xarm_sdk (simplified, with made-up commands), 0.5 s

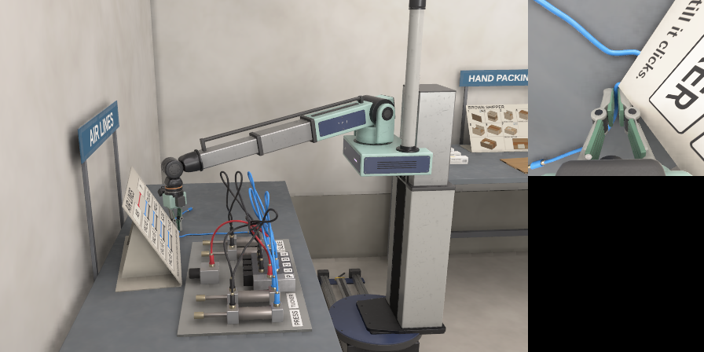R 853 309 837, -3 4 -100, 77 63 0, 5. Base. Camera 632 2211 1591, -5 -96 -28, -100 6 -1
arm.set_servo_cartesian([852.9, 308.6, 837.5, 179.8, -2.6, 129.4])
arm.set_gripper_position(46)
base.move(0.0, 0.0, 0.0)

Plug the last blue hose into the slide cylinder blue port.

arm.set_servo_cartesian([854.7, 308.1, 837.5, 179.8, -2.1, 137.4])
arm.set_gripper_position(1)
base.move(0.0, -0.1, 0.0)
